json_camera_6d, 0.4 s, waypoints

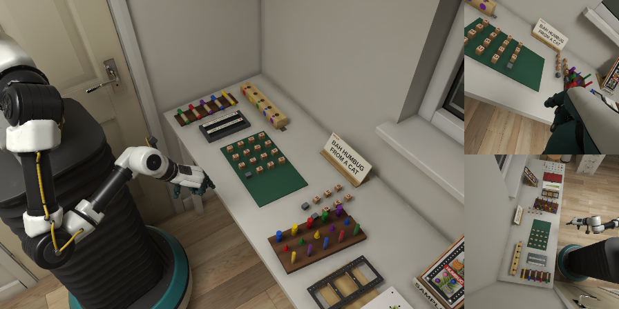R -116 112 1176, 7 67 74, 96 -24 13, 72, tips 15 -12 123, 15 106 124, 6 44 75, -10 40 66, -21 39 60. Base. Camera 1850, -7 -67 -74
{"arm": {"position": [-0.116, 0.112, 1.176], "rotation": [-0.258, -0.704, 0.662, 0.964, -0.235, 0.126], "gripper": 0.072, "thumb": [0.015, -0.012, 0.123], "index": [0.015, 0.106, 0.124], "middle": [0.006, 0.044, 0.075], "ring": [-0.010, 0.040, 0.066], "little": [-0.021, 0.039, 0.060]}, "base": [0.000, 0.000, 0.000]}

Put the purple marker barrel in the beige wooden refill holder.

{"arm": {"position": [-0.115, 0.112, 1.176], "rotation": [-0.259, -0.702, 0.664, 0.963, -0.242, 0.120], "gripper": 0.072, "thumb": [0.015, -0.012, 0.123], "index": [0.016, 0.106, 0.124], "middle": [0.006, 0.043, 0.075], "ring": [-0.010, 0.040, 0.067], "little": [-0.021, 0.039, 0.060]}, "base": [0.007, -0.021, 0.135]}
